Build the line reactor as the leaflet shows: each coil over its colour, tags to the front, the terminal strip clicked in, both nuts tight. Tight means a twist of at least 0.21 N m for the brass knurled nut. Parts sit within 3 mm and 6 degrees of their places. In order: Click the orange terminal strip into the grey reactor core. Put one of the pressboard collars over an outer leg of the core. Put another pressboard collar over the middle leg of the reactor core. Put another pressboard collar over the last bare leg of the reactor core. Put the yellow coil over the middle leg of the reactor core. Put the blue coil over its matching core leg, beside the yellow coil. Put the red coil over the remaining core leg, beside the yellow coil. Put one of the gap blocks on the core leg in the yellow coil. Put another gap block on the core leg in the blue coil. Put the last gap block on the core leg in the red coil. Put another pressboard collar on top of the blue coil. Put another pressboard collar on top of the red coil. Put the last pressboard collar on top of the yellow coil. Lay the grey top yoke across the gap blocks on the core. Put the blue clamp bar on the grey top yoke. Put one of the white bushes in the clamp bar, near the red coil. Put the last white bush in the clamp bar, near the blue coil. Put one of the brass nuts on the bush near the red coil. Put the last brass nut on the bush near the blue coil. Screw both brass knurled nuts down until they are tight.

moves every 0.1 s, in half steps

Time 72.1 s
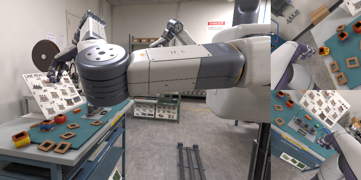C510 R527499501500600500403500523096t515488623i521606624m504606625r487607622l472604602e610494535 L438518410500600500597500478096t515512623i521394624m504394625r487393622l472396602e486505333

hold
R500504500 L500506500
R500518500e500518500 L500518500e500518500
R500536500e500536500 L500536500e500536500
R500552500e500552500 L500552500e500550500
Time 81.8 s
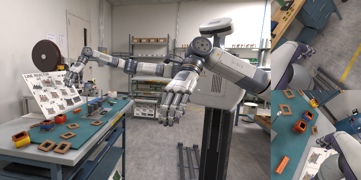C510 R405537519483598509471504404096t515488623i521606624m504606625r487607622l472604602e492511560 L529539374500600500567500574096t515512623i521394624m504394625r487393622l472396602e620526377

R511488515491498492500
R508492509494498495500
R503496505
hold
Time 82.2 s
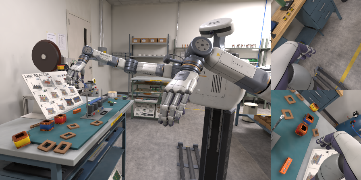C510 R407536521487599504472500404096t515488623i521606624m504606625r487607622l472604602e492510560 L529539374500600500567500574096t515512623i521394624m504394625r487393622l472396602e620526377

hold
R500526500t500508501i500493501m500492500r500492500l500494503
R500556500t500511501i500488501m500488500r500488500l500491505
R500594500498500499500t500507501i500493501m500488500r500489500
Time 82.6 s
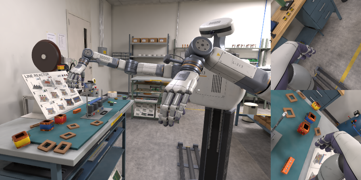C510 R407542521487599504472501404084t515497624i521596626m504597625r488597622l472597606e492512562 L530539374500600500567500574096t515512623i521394624m504394625r487393622l472396602e620526377

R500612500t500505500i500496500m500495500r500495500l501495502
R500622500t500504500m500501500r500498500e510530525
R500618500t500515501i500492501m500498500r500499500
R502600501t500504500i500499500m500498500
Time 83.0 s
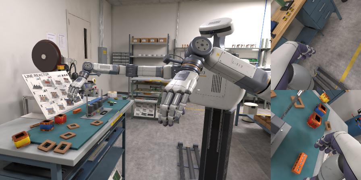C510 R407564521488599504472500404070t515507625i521590626m504593625r488593622l473594607e494518566 L529539374500600500567500574096t515512623i521394624m504394625r487393622l472396602e620525377

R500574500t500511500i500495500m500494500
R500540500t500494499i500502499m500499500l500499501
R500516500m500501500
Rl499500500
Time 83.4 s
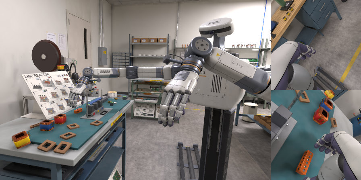C510 R407572521488599503472500404073t515503624i521592625m504591625r488593622l473593608e494521566 L529539374500600500567500574096t515512623i521394624m504394625r487393622l472396602e620525377

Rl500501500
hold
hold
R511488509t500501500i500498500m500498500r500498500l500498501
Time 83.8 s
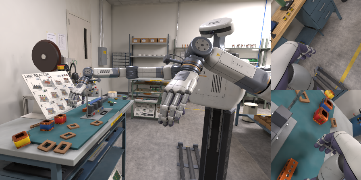C510 R407572521488599503472500404075t515502624i521592625m504592625r488593622l473594607e494521566 L529539374500600500567500574096t515512623i521394624m504394625r487393622l472396602e620525377

R525478520500498497500
R545478534m500499500r500498500
R554490539498500496500
R548508537
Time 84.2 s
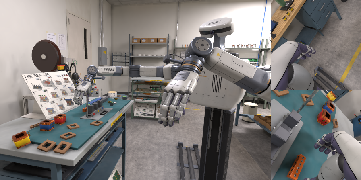C510 R415569527489599503472500404073t515503624i521590625m504590625r488591622l472592608e499519575 L530539374500600500567500574096t515512623i521394624m504394625r487393622l472396602e620525377

R533518526498500496500
R516516512
hold
hold
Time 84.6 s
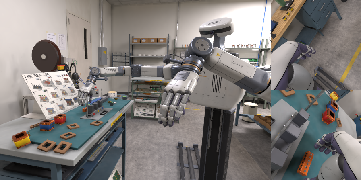C510 R418571530491600503472500404073t515503624i521590625m504590625r488591622l472592608e502518580 L529539374500600500567500574096t515512623i521394624m504394625r487393622l472396602e620525377

hold
hold
R497516497
R495530493
R497540492
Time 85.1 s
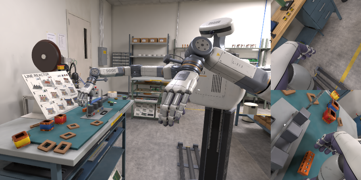C510 R418574529491600503472500404073t515503624i521590625m504590625r488591622l472592608e502519579 L530539374500600500567500574096t515512623i521394624m504394625r487393622l472396602e620525377

R497538495
R498530499
R500522500
R500512500
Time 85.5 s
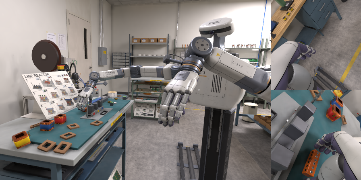C510 R418580528491600503472500404073t515503624i521590625m504590625r488591622l472592608e501520578 L529539374500600500567500574096t515512623i521394624m504394625r487393622l472396602e620525377

hold
hold
hold
Rt500512500i500488500m500488500r500488500l500489501
Rt500506500i500497500m500499500r500494500l500494501
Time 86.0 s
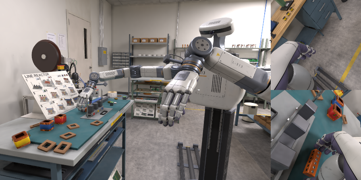C510 R417580528491600503472500404067t515506624i521587625m504587625r488588622l473588609e501520578 L529539374500600500567500574096t515512623i521394624m504394625r487393622l472396602e620525377

Rt500504500i500497500m500497500l500497500
Rt500502500i500499500m500499500r500495500l500496500
Rt500510500i500493500m500495500r500495500l500496500
Rt501517498i500490499m500494499
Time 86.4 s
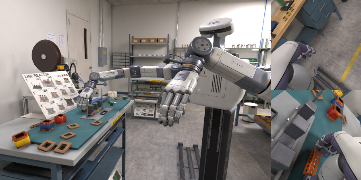C510 R417580528491600503472500404057t515511624i521583625m504584626r488580622l472581609e501520578 L529539374500600500567500574096t515512623i521394624m504394625r487393622l472396602e620525377

Rt501520498i500489499m500494499r500498500l500499500
Rm500494499
Rt501520497i500487499m500492499r500497500l500497500
hold
R501490498
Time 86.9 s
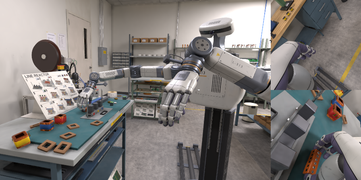C510 R417580528491600503472500404055t515513624i521583625m504583625r488576622l472578609e501520578 L529539374500600500567500574096t515512623i521394624m504394625r487393622l472396602e620525377

R501470498
R508444497500498500500
R521420492
R540410485500498500500
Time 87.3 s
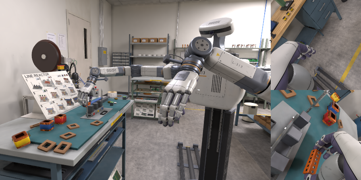C510 R420569527491600503473500404055t515513624i521583625m504583625r488576622l472578609e502518580 L529539374500600500567500574096t515512623i521394624m504394625r487393622l472396602e620525377

R558410476500498500500
R572420470
R580428467500498500500
R587446462500496500500e534492538
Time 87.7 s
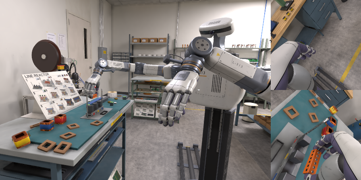C510 R434554522490599503474500403055t515513624i521583625m504583625r488576622l472578609e508515588 L529539374500600500567500574096t515512623i521394624m504394625r487393622l472396602e620525377

R594464460e535496536
R587504462e533498532
R568550472498498499500e527500527
R541590483e518498516
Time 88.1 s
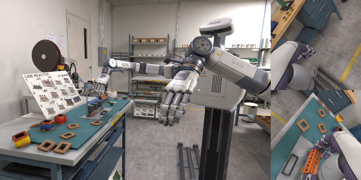C510 R449557515490599502476500403055t515513624i521583625m504583625r488576622l472578609e515514594 L530539374500600500567500574096t515512623i521394624m504394625r487393622l472396602e620525377

R519606493500496497500
R507598498
R501578498500498500500
R500550500
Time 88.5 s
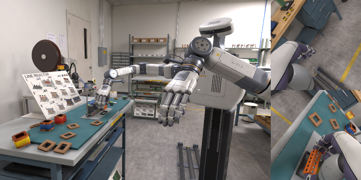C510 R450574515491600502478500403055t515513624i521583625m504583625r488576622l472578609e515514594 L529539374500600500567500574096t515512623i521394624m504394625r487393622l472396602e620525377

R500524500
hold
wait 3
R500500500
R500504500497500503500
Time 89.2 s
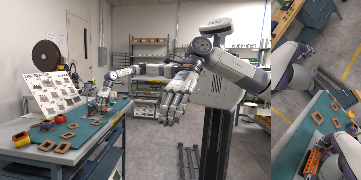C510 R450576515490599502478500403055t515513624i521583625m504583625r488576622l472578609e515514594 L529539374500600500567500574096t515512623i521394624m504394625r487393622l472396602e620525377

R500508500
R500512500
R501510498
R501512498
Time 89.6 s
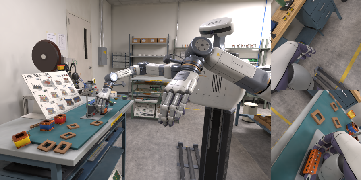C510 R450578515489599501478499403055t515513624i521583625m504583625r488576622l472578609e515514594 L529539374500600500567500574096t515512623i521394624m504394625r487393622l472396602e620525377

R500512500
R500512500
R500510500
R500512500
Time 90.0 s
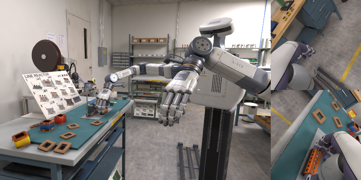C510 R450579515489599501477498403055t515513624i521582625m504583626r488576622l472578609e515514594 L530539374500600500567500574096t515512623i521394624m504394625r487393622l472396602e620525377

R500514500
hold
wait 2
R497502500500500500500
hold
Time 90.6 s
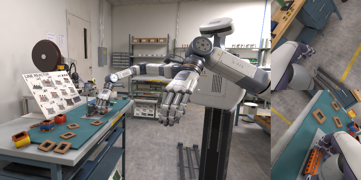C510 R450579515489599501477498403055t515513624i521582625m504583626r488576622l472578609e515514594 L530539374500600500567500574096t515512623i521394624m504394625r487393622l472396602e620525377

hold
hold
R500500500
hold
hold
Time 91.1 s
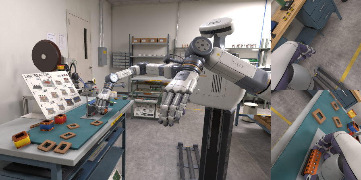C510 R450579515489599501477499403055t515513624i522582625m504583626r488576622l472578609e515514594 L529539374500600500567500574096t515512623i521394624m504394625r487393622l472396602e620525377

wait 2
R500504500t501510499i499494499m500496499
R500510500t500499500i500499500m500499500
R500514500498498499500t500498500i500502500m500502500r500502500l500502500
Rt500497500i500504500m500505500r500505500l500505500
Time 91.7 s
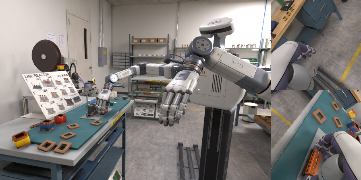C510 R450580514489599500478498403060t515509624i521584625m504584626r488577622l472579609e515514594 L530539374500600500567500574096t515512623i521394624m504394625r487393622l472396602e620525377

Rt500492500i500509500m500509500r500514500l500512499
Rt501492500i500508500
Ri500505500m500502500l501506499
Rt500495500i500499500
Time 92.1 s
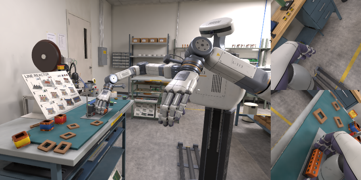C510 R450581514489599501478498402075t515502624i521593625m504591626r488590622l473591608e515514594 L530539374500600500567500574096t515512623i521394624m504394625r487393622l472396602e620525377

hold
Rt500499500
R500488500500502500500
R501460498t501501500i500499500l499502500
R516442479500506497500t500502500
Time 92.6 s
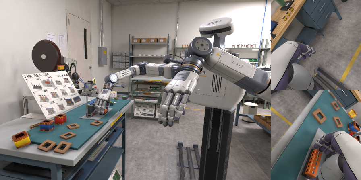C510 R450578514489599501477498403075t515501624i521590625m504590626r488590622l473591608e515514594 L529539374500600500567500574096t515512623i521394624m504394625r487393622l472396602e620525377

R536440449498510496500t500502500
R553460419500514494500t500502500
R557482401500516494500
R538498390498516493500
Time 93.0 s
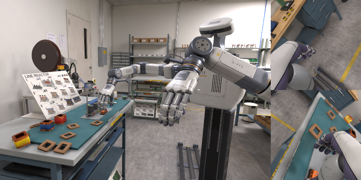C510 R459570502493600501469499405072t515503624i521590625m504590626r488590622l472593608e513514592 L530539374500600500567500574096t515512623i521394624m504394625r487393622l472396602e620525377

R505504385497516492500
R467506389497516492500
R441510400498516493500
R437514418498514496500
